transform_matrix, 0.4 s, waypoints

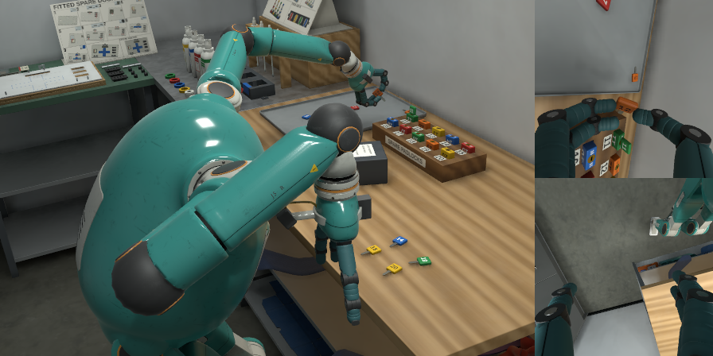R 202 -464 254, 0 0 -100, 0 100 0, 126, tips 0 -75 146, 12 74 147, -12 74 147. L 606 642 109, 62 31 -72, 68 26 69, 17, tips 0 19 130, 12 -17 132, -12 -13 129. Base. Camera 25 -1227 818, 10 89 -45, 99 -15 -8
right matrix: -1.000 0.000 -0.001 0.202 0.000 1.000 0.000 -0.464 0.001 0.000 -1.000 0.254; gripper: 0.126; thumb: 0.000 -0.075 0.146; index: 0.012 0.074 0.147; middle: -0.012 0.074 0.147
left matrix: -0.396 0.676 0.621 0.606 0.917 0.256 0.307 0.642 0.049 0.691 -0.721 0.109; gripper: 0.017; thumb: 0.000 0.019 0.130; index: 0.012 -0.017 0.132; middle: -0.012 -0.013 0.129
base: 0.000 0.000 0.000

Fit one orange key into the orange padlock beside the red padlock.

right matrix: -1.000 0.000 -0.001 0.203 0.000 1.000 0.000 -0.465 0.001 0.000 -1.000 0.254
left matrix: 0.155 0.706 0.691 0.657 0.872 -0.427 0.241 0.574 0.465 0.565 -0.682 0.129; gripper: 0.002; thumb: 0.000 0.015 0.128; index: 0.012 -0.011 0.129
